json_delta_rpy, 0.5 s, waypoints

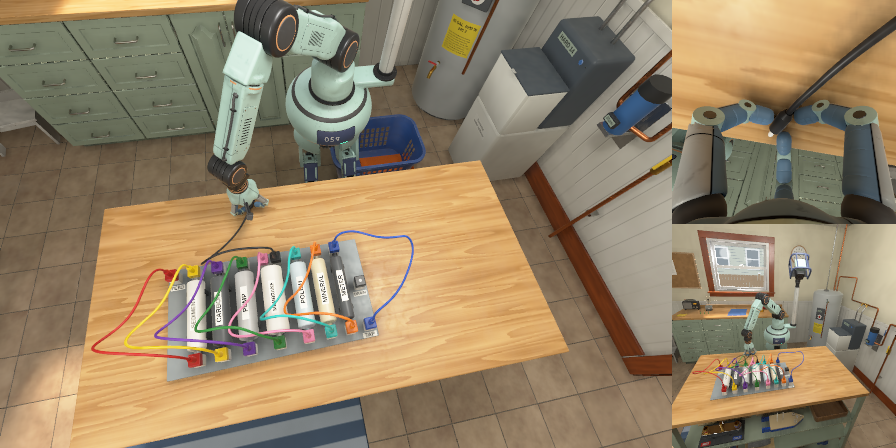R 322 -337 2, -14 6 -99, -34 -94 -1, 27, tips 0 -21 132, 18 10 132, -19 11 132. Base. Camera 884 -197 937, -42 12 -90, 19 98 4

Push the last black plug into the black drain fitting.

{"arm": {"position": {"x": -0.4, "y": 0.1, "z": -0.8}, "rotation": {"roll": -0.4, "pitch": 0.0, "yaw": 0.0}, "grip": 0.12, "thumb": {"thumb_x": 0.0, "thumb_y": 4.0, "thumb_z": 0.0}, "index": {"index_x": -4.0, "index_y": -1.9, "index_z": 0.5}, "middle": {"middle_x": 4.0, "middle_y": -2.0, "middle_z": 0.0}}}
